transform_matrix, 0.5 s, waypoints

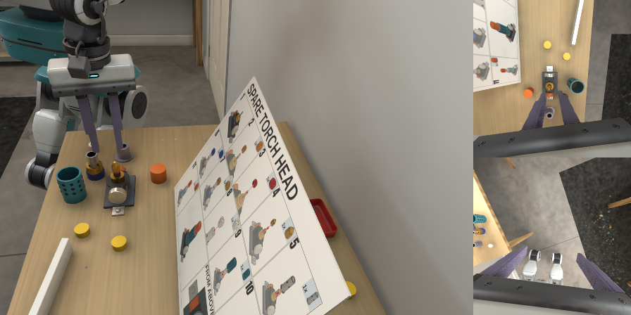R 439 -30 279, 0 0 -100, 0 -100 0, 128. L 434 446 125, 0 -1 -100, 61 -79 0, 32. Base. Camera 880 829 547, -75 -21 -63, -32 95 6
right matrix: 1.000 0.000 -0.001 0.439 0.000 -1.000 0.001 -0.030 -0.001 -0.001 -1.000 0.279; gripper: 0.128
left matrix: 0.793 0.609 0.000 0.434 0.609 -0.793 -0.006 0.446 -0.004 0.005 -1.000 0.125; gripper: 0.032
base: 0.000 0.000 0.000

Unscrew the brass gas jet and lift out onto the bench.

left matrix: 0.873 0.487 0.005 0.438 0.487 -0.873 -0.003 0.458 0.003 0.005 -1.000 0.089
